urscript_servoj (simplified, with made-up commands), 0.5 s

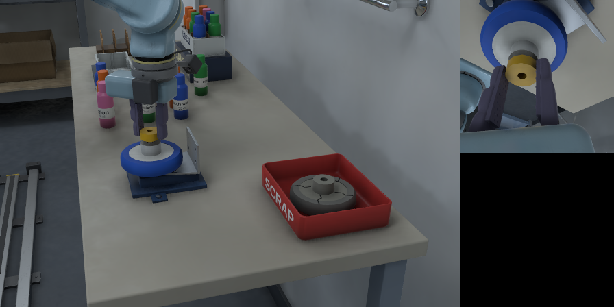R joints -3 13 -7 106 -18 72 101, 493 -23 96, 0 0 -100, 80 -59 0, 30. Torso joints 373. Camera 387 -813 435, 24 87 -43, 96 -27 0
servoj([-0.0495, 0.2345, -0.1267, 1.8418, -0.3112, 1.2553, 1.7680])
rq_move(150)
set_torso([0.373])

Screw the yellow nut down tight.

servoj([-0.1476, 0.2134, -0.2634, 1.8784, -0.2764, 1.2417, 2.5510])
rq_move(255)
